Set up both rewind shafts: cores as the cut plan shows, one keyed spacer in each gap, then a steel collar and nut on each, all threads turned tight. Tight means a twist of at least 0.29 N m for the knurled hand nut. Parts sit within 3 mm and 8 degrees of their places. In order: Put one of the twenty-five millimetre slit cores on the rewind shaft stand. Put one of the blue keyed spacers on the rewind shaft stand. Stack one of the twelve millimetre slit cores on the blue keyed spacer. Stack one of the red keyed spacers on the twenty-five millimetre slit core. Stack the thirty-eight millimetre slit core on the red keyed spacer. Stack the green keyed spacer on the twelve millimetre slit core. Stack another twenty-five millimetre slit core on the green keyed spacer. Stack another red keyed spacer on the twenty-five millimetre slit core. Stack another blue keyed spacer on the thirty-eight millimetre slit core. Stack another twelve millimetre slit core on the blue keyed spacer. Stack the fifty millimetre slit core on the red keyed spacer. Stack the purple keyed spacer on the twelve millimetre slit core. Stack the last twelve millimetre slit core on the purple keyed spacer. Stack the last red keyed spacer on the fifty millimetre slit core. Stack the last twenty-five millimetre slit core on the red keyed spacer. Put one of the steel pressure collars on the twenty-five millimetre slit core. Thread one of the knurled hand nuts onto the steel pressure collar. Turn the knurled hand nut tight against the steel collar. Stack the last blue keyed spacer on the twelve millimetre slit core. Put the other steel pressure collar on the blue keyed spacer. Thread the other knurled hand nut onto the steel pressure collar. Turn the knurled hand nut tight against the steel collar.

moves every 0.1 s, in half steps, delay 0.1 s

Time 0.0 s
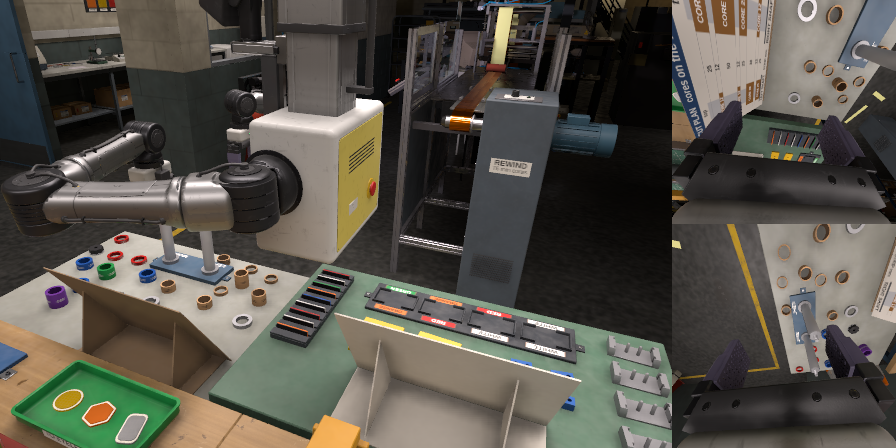C527 R432622589500600500462500408094e497586637 L387628518500600500538500592094e369590439

hold
B500500502
B500498507
B500497514
B500495522
B500493529
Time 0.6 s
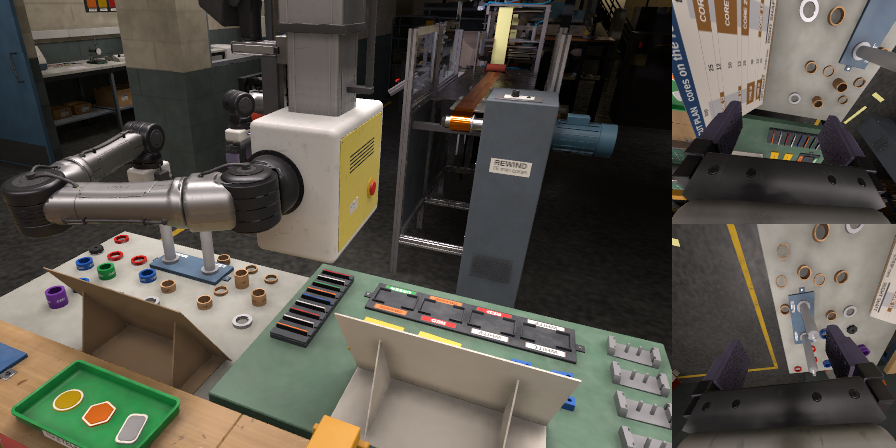C527 R430622589500600500463500407094e495586638 L387628517500600500537500593094e370590437

B499491536
B499489543
B499487550
B498485556
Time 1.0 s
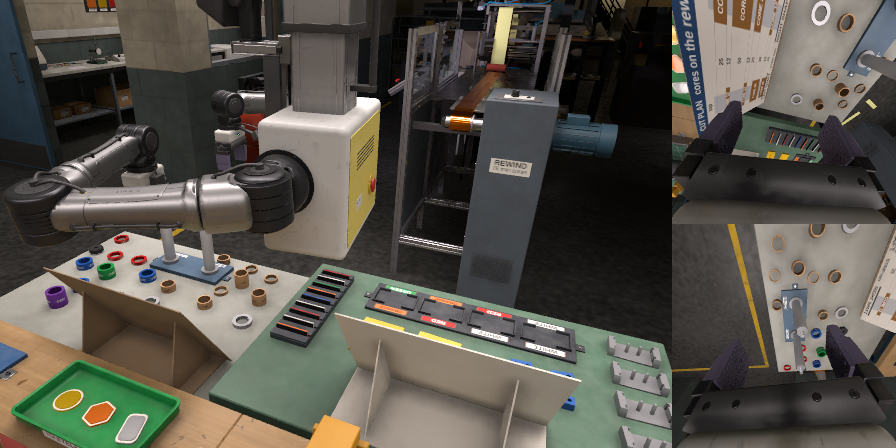C527 R422622585500600500473500404094e481586640 L386628509500600500527500596094e377590428

B497484561
B496482566
B495480572
B494479576
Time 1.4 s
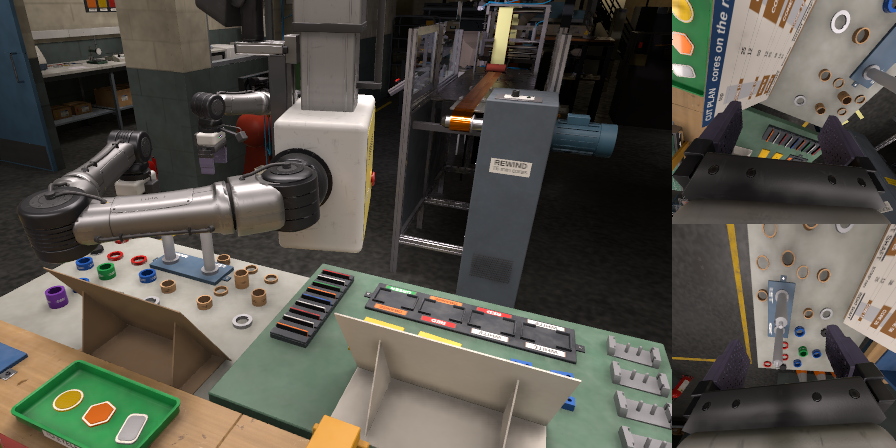C527 R409622577500600500489500401094e459586641 L386628496500600500511500599094e391590415

B492478580
B490477583
B488476585
B486476587
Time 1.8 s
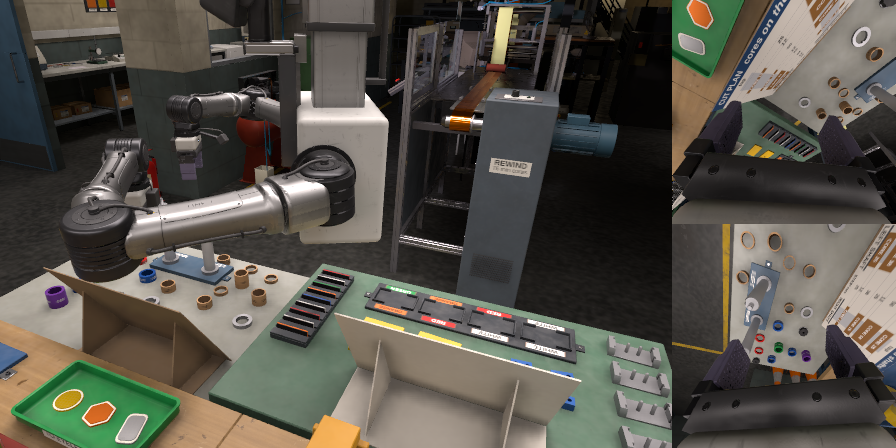C527 R397622564500600500512500401094e430586637 L393628480500600500488500599094e416590402

B484476589
B482477590
B481478590
B480480589
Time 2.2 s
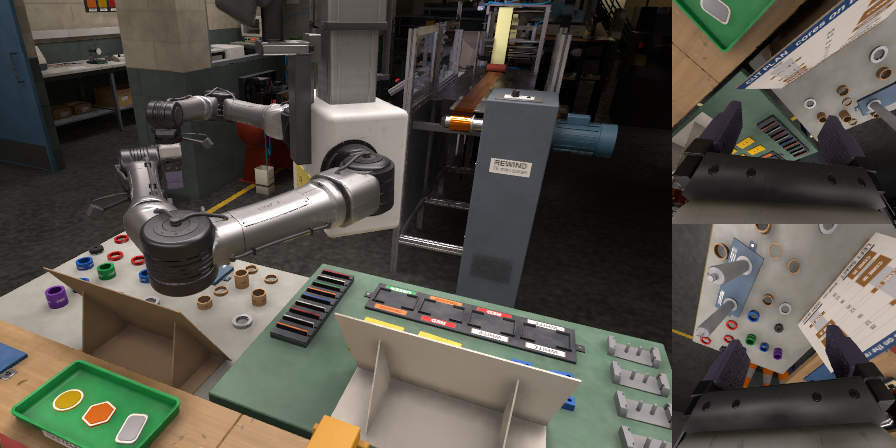C527 R390622546500600500537500407094e404586626 L407628464500600500463500593094e449590394

B479481588
B478483586
B478485584
B479487581
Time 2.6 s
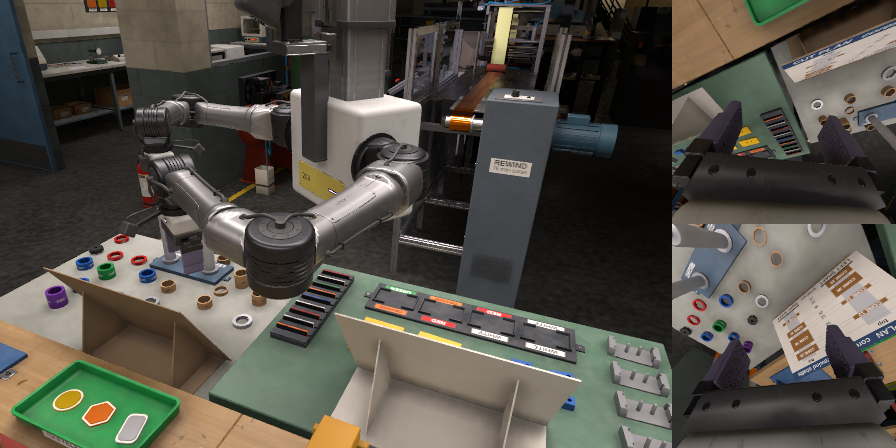C527 R390622527500600500559500419094e384586607 L427628451500600500441500581094e486590394

B479489578
B480492574
B482493569
B483494564
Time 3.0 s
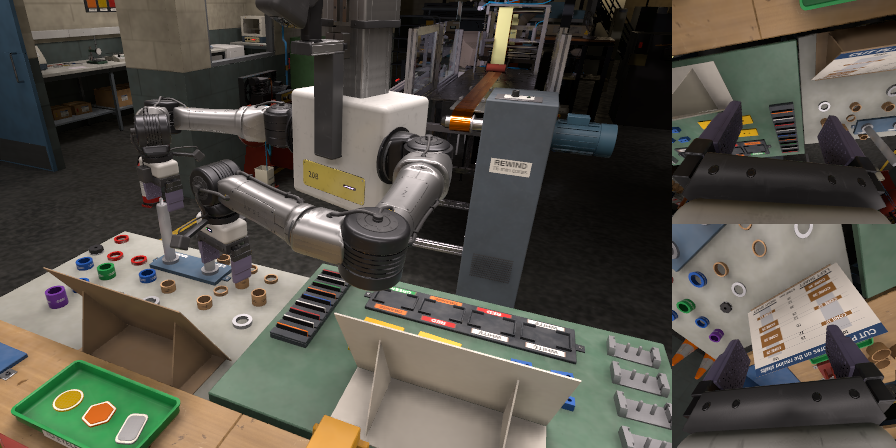C527 R397622509500600500575500434094e373586586 L450628443500600500425500566094e520590401

B484496558
B486497552
B489498546
B491499539
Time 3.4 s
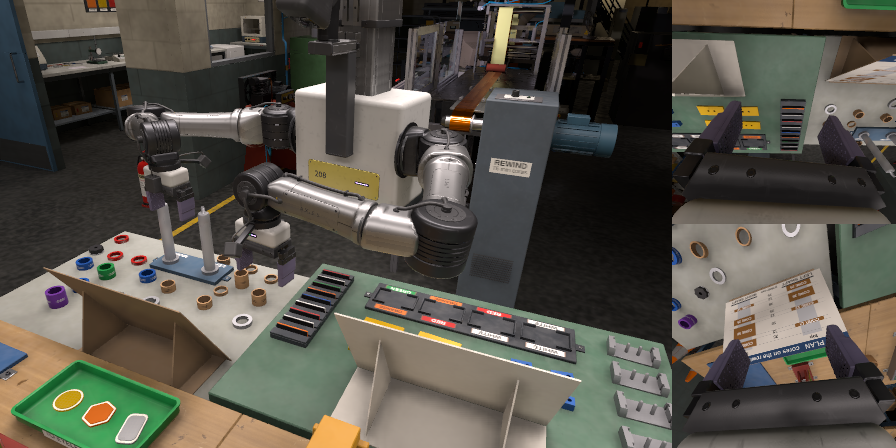C527 R406622495500600500585500448094e369586567 L469628440500600500415500552094e545590410

B492499532
B493499525
B495500518
B498500511
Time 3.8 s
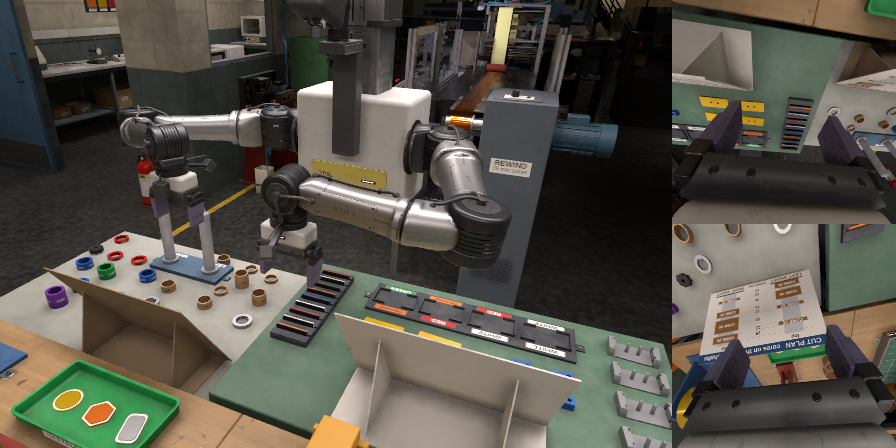C527 R412622488500600500590500456094e368586556 L481628439500600500410500544094e559590416

hold
hold
hold
hold
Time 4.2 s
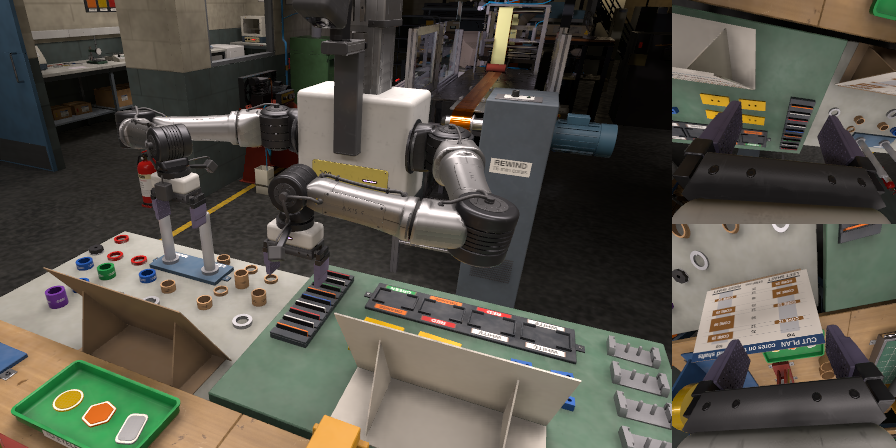C527 R413622486500600500591500458094e368586553 L483628439500600500409500542094e561590417

hold
hold
R494512525513510492466
R488528551529520484500
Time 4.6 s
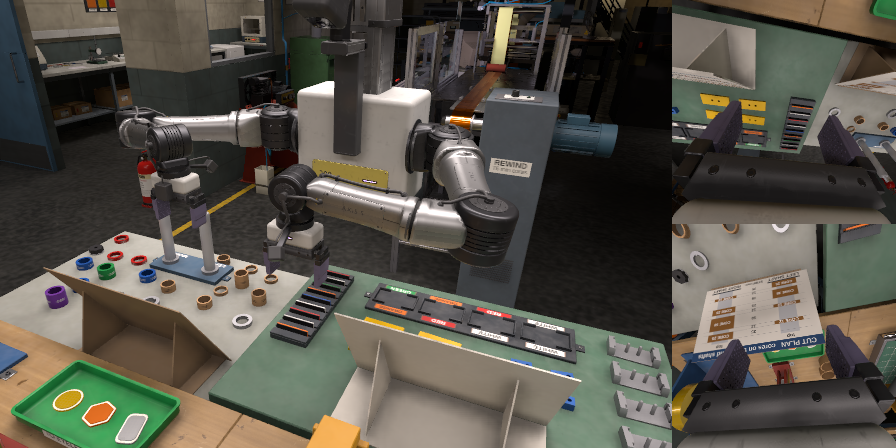C527 R413622486500600500591500458094e368586554 L483628439500600500409500542094e561590417

R483550571539528477500
R481564580543530472500
R484578580541530471500
R483586574537528473500
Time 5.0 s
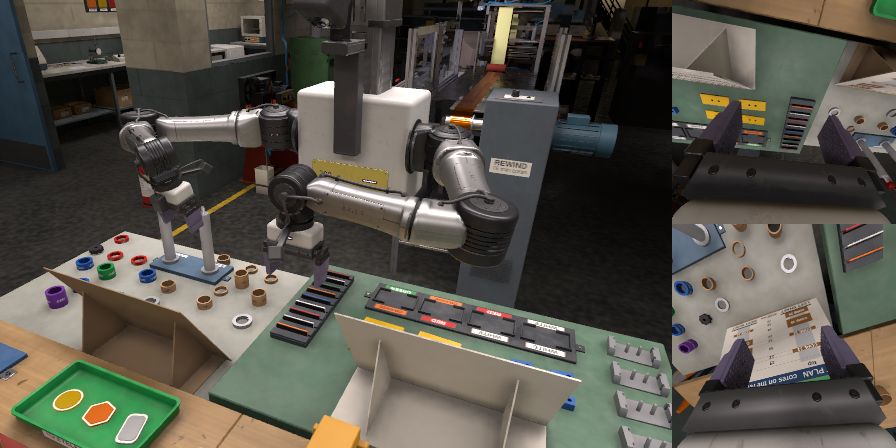C527 R410631499517596523582499443078e368589563 L483628439500600500409500542094e561590417

R485590568532526474500
R485592565527524473500
R484594563524522473500
R485594561523522475500
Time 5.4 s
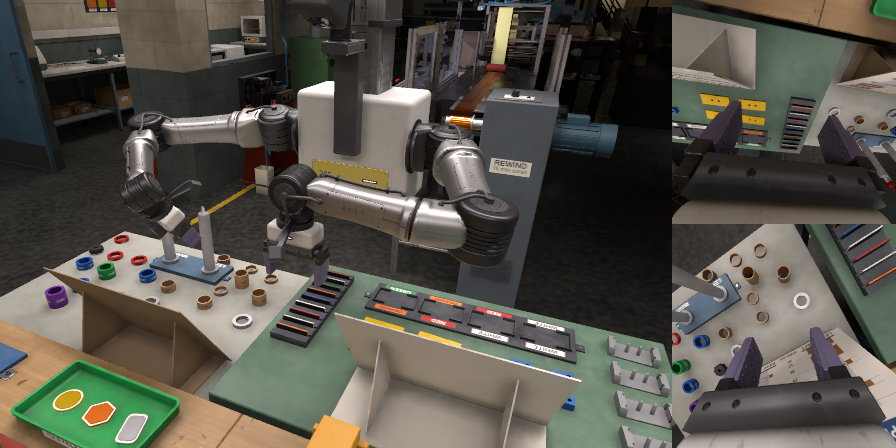C527 R407649513540583539570500428060e370594573 L483628439500600500409500542094e561590417

R486594557520520475500
R486596557519520474500
R487596555519520474500
R487596552518518476500e503530490
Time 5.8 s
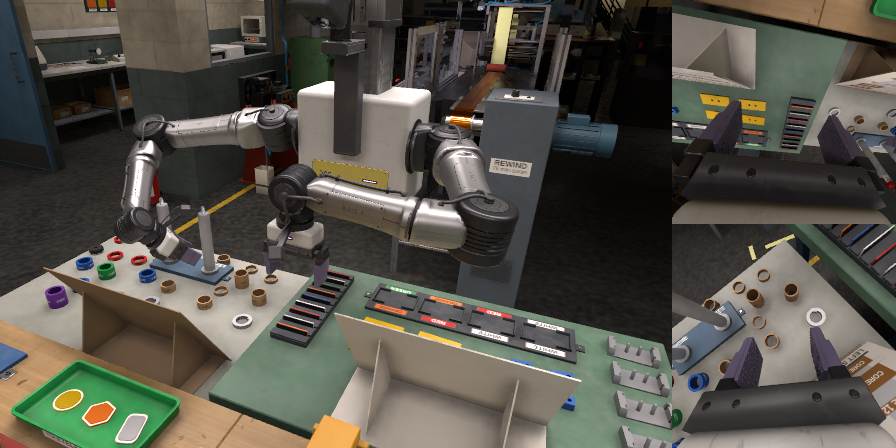C527 R404668525561567543558500419060e371599577 L483628439500600500409500542094e561590417

R488598551514516478500e503534480
R489600546510514480500
R494602542509512484500
R501600536507510488500
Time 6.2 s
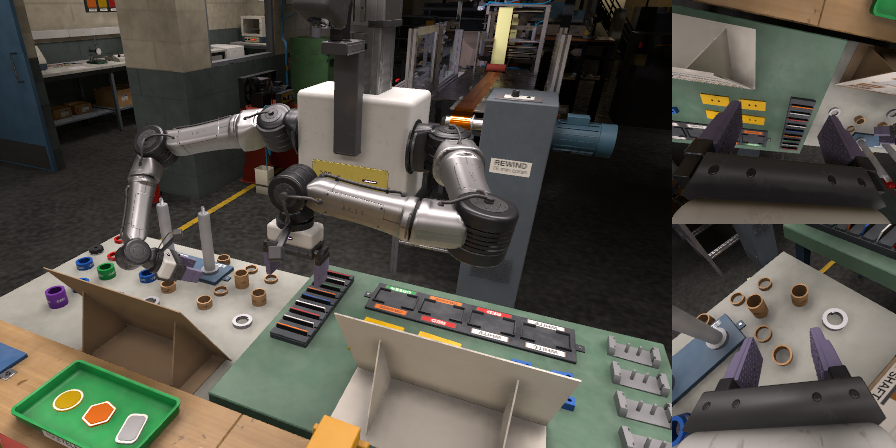C527 R401688536576551541548500412060e372606574 L483628439500600500409500542094e561590417

R508584526503506492500
R510564517502504497500
R505534506
R502512501
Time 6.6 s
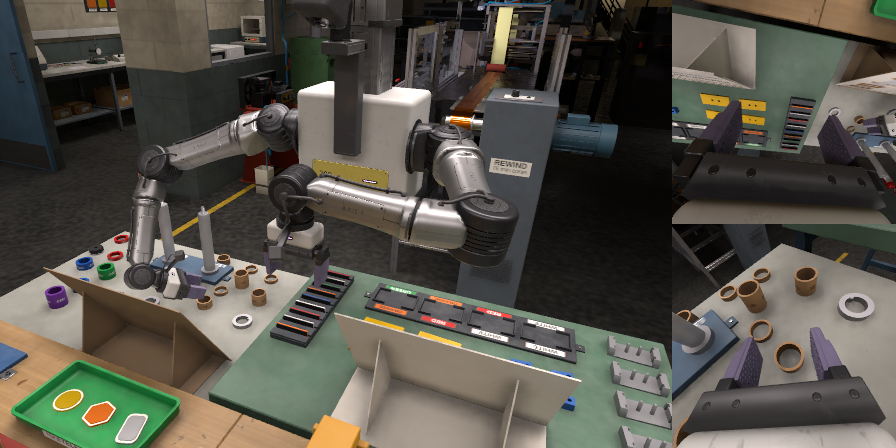C527 R402706542581543539543500410060e374618568 L483628439500600500409500542094e561590417

hold
hold
R502512501500500500497
R506526502500500500497
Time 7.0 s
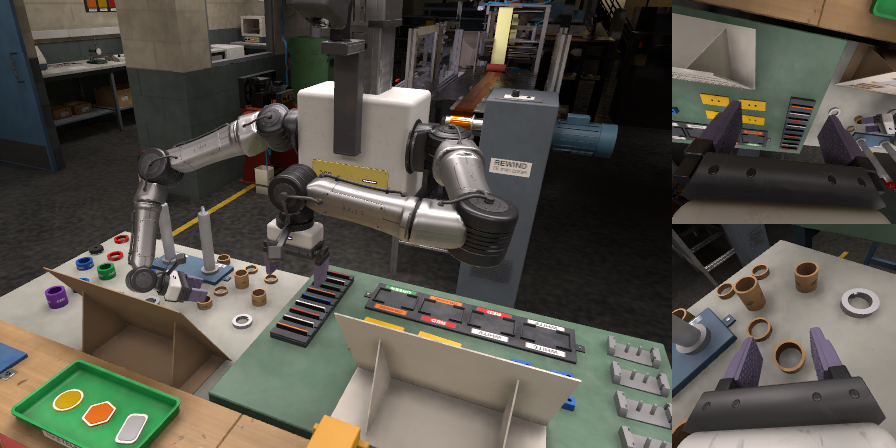C527 R402707542581544539543500410060e375619568 L483628439500600500409500542094e561590417

R509534501
R508532503
R506526502
R505520504
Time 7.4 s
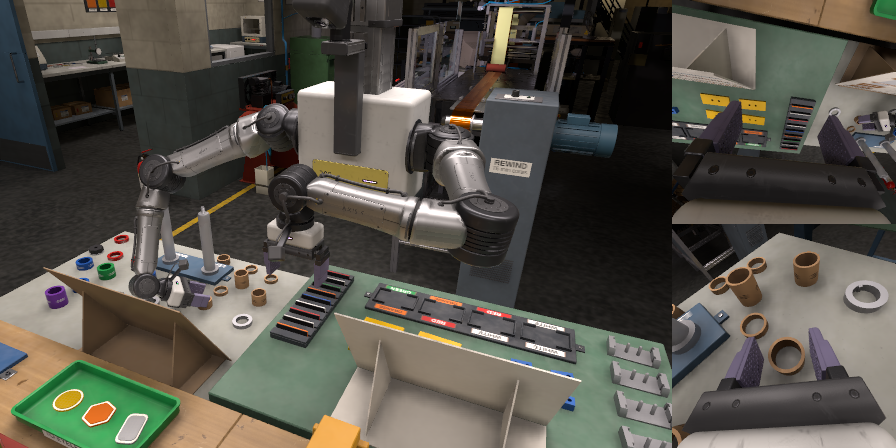C527 R404713542581544539543500410057e376623565 L483628439500600500409500542094e561590417

hold
R500504500
hold
R500500500500500500477
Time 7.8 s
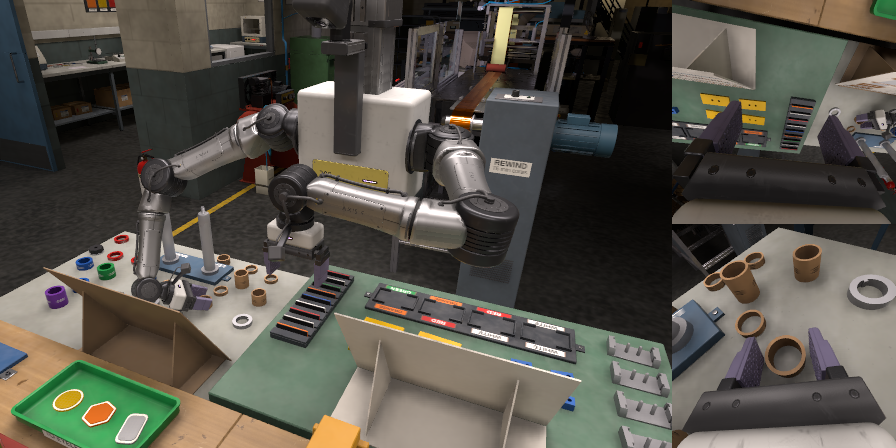C527 R404716543581544539543500410057e377625565 L483628439500600500409500542094e561590417

R500500500
hold
hold
hold
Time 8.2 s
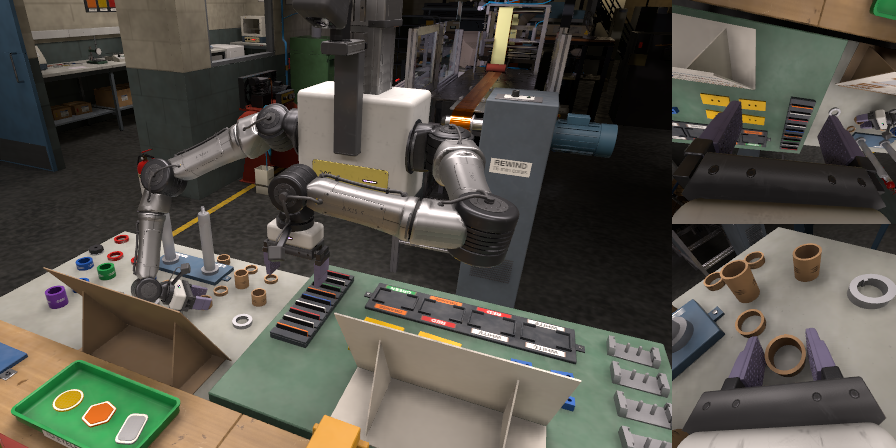C527 R404716543581544539543500410047e377625565 L483628439500600500409500542094e561590417

hold
R500484500
R500458500
R499428504
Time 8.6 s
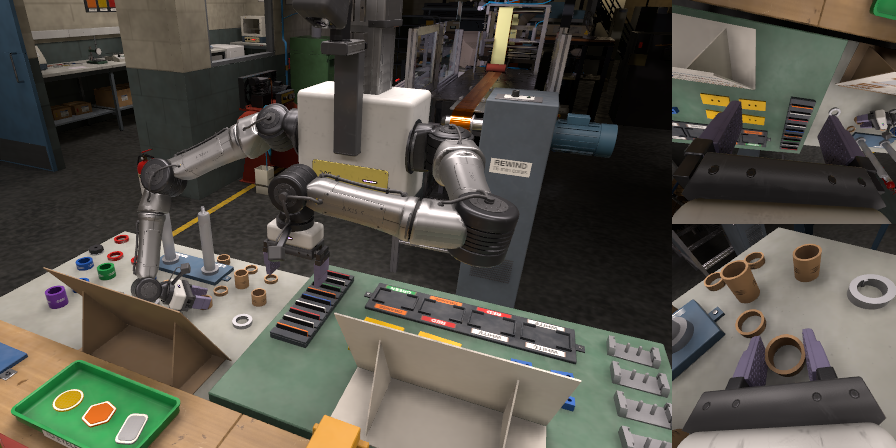C527 R404715543581543539543500410044e377625565 L483628439500600500409500542094e561590417

R498408513e479426546
R495398524
R495396534
R495398541
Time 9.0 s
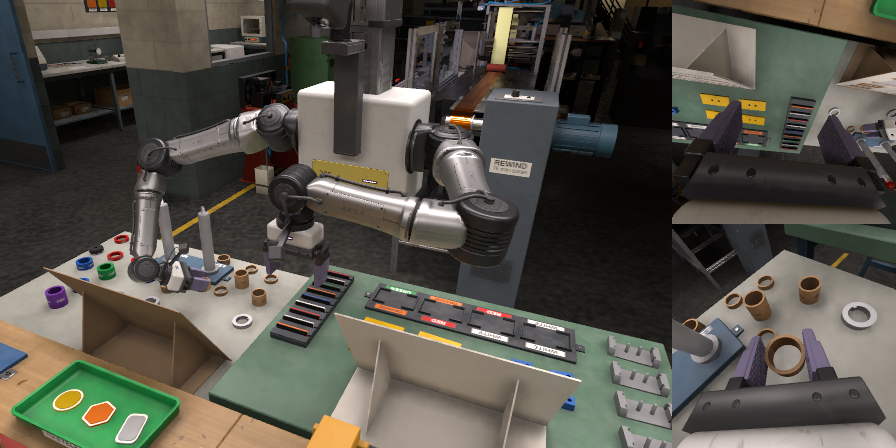C527 R404698545581544538543500410044e373611574 L483628439500600500409500542094e561590417

R494402545
R495402548
R495404551
R494406555
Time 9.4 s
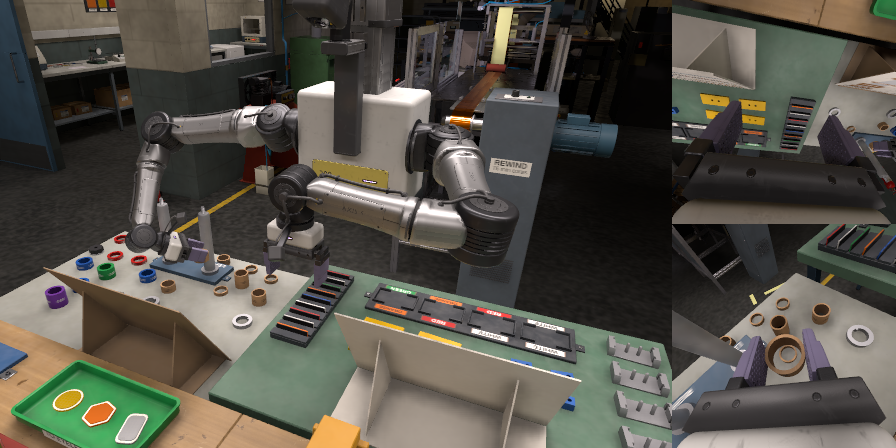C527 R403678554581544538543500410044e374596590 L483628439500600500409500542094e561590417

R491408560
R492412566
R491418570
R491428577e550444571
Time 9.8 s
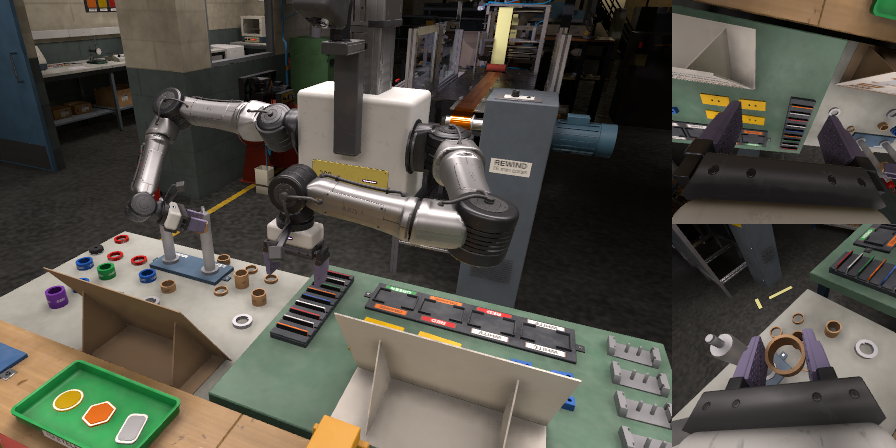C527 R401659566581544538543500410044e380582605 L483628439500600500409500542094e561590417

R490442585
R492468579
R494500560
R495516534500498500500
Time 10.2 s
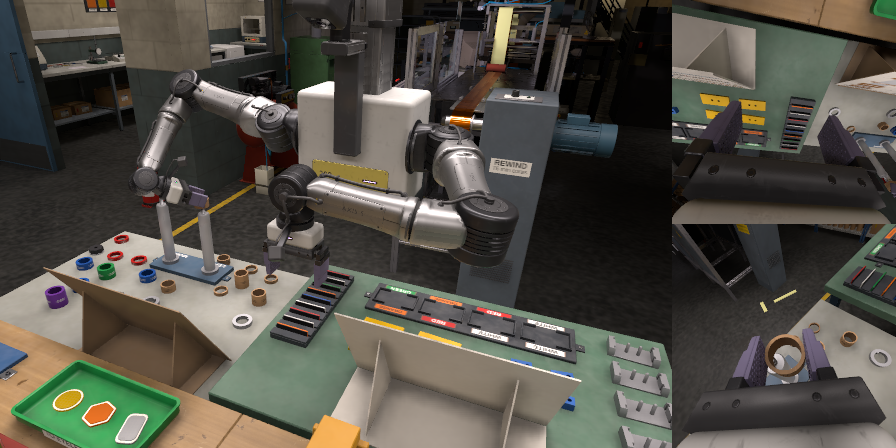C527 R400647582581544538542500409044e389571617 L483628439500600500409500542094e561590417

R498512513
R498504503
hold
R500500500
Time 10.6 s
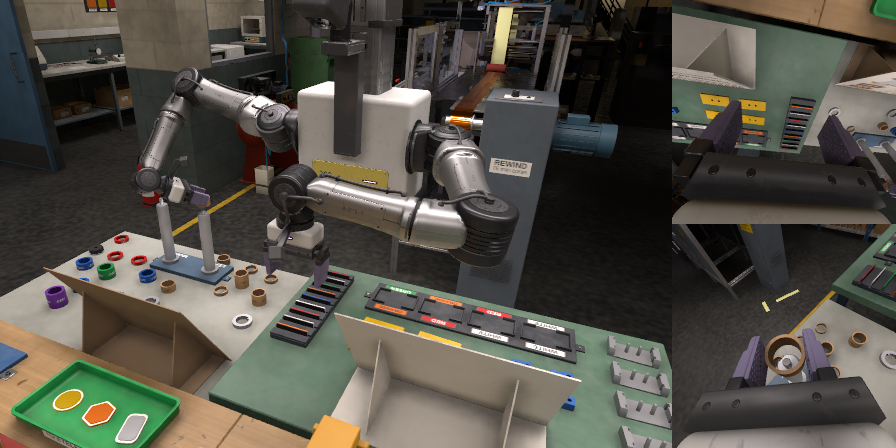C527 R399650586581544539543500410044e390571618 L483628439500600500409500542094e561590417

R499508502
R496520502
R493530502
R496532502
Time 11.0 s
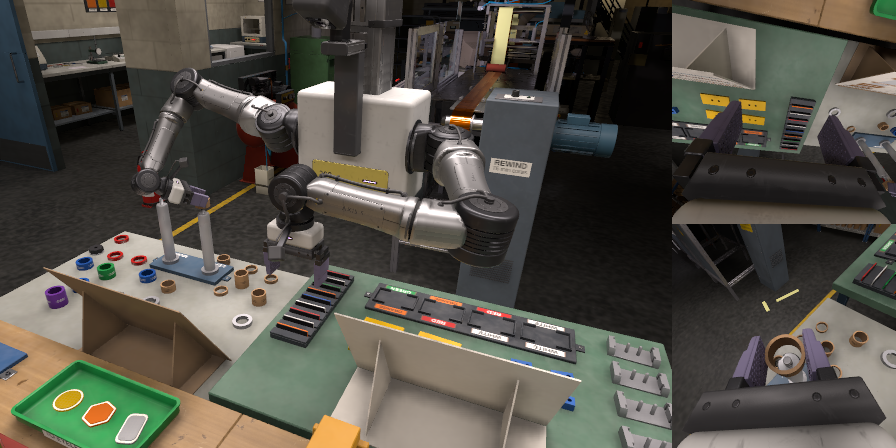C527 R398651587581544539543500410044e389571617 L483628439500600500409500542094e561590417

R500528500
R500522500
R500518500
R500516500
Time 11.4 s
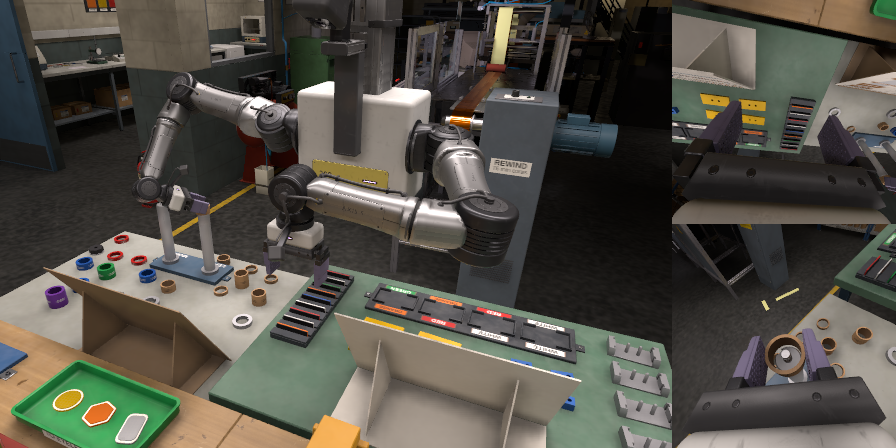C527 R398657587581544539543500410044e386574614 L483628439500600500409500542094e561590417

R500522500
R500532500
R500552500
R498574499
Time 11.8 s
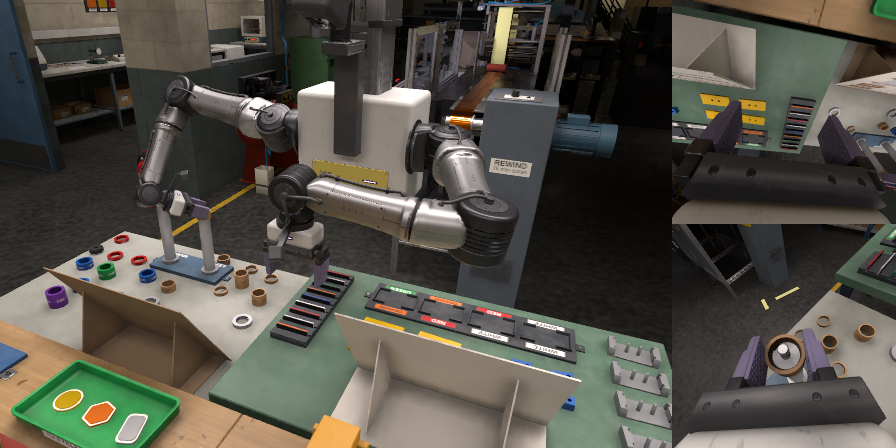C527 R398662587581544539543500410044e384576612 L483628439500600500409500542094e561590417

R500590500
R500596500
R498596499
R499596502
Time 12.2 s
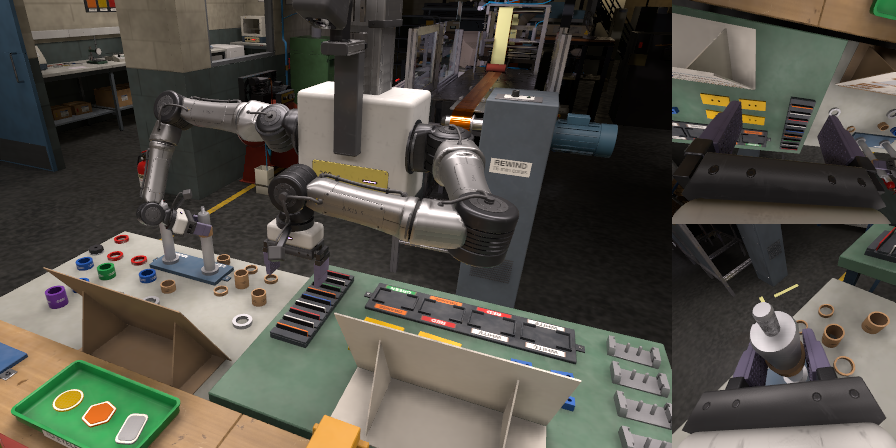C527 R398679587581543539543500410044e378586602 L483628439500600500409500542094e561590417

R500596500
R498596499
R500584500e493566445
R500564500e496550455
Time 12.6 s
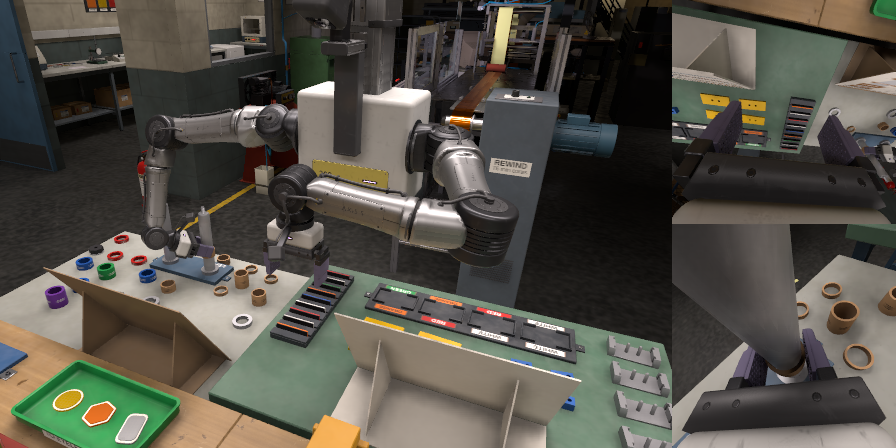C527 R398699587581543539543500410044e375601590 L483628439500600500409500542094e561590417

R497542500
R499524502
R499512502500500500520
hold
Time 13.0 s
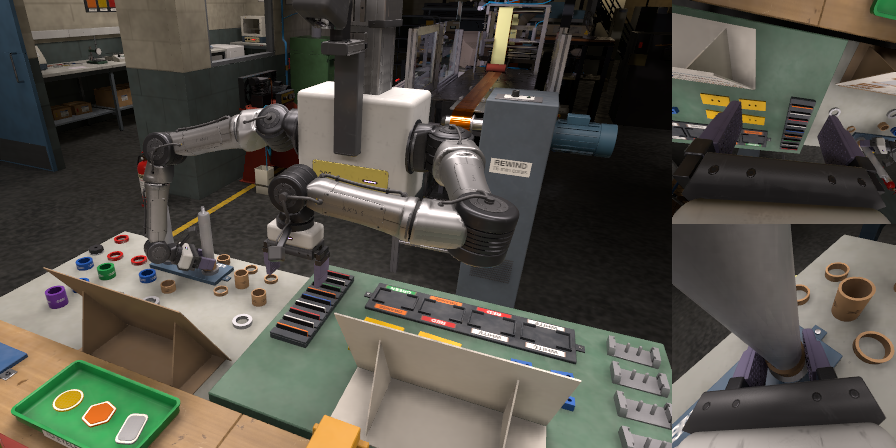C527 R398709587581544539543500410044e374609584 L483628439500600500409500542094e561590417

hold
hold
hold
hold
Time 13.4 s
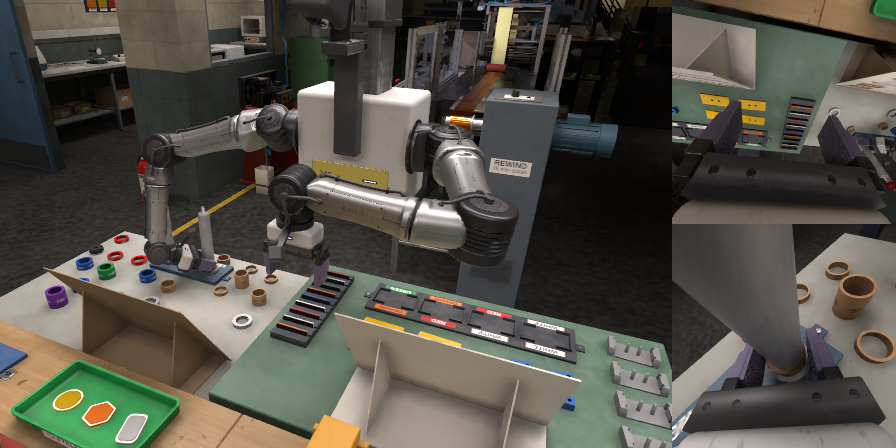C527 R398709587581543539543500410056e374610583 L483628439500600500409500542094e561590417

hold
hold
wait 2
R477486488
R449470475
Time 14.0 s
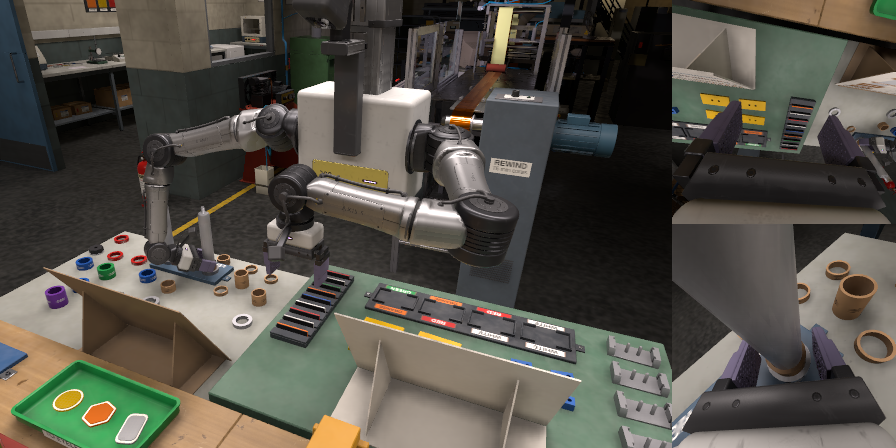C527 R398709587581544539543500410064e374610583 L483628439500600500409500542094e561590417

R424458465498502503500
R415456463496506509500
R420470471491520523500
R429486483487532538504
